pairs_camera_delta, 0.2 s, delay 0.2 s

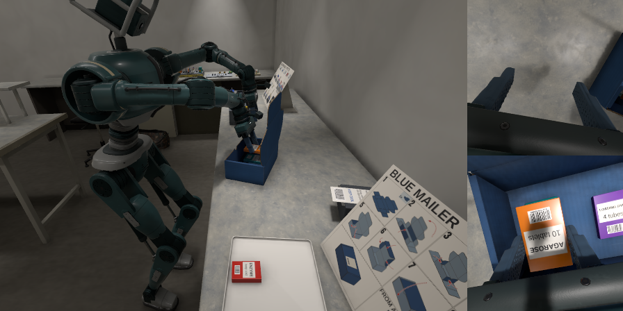R 87 -37 1080, 37 87 32, -36 46 -81, 55. L 109 -193 1225, 24 87 43, -17 48 -86, 80. Base. Camera 551, -4 -88 -47

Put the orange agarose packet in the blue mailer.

R: position x=+6 y=+30 z=+13 rotation rx=+0.4 ry=+0.1 rz=-0.5 grip=+12 | L: position x=+0 y=+0 z=+0
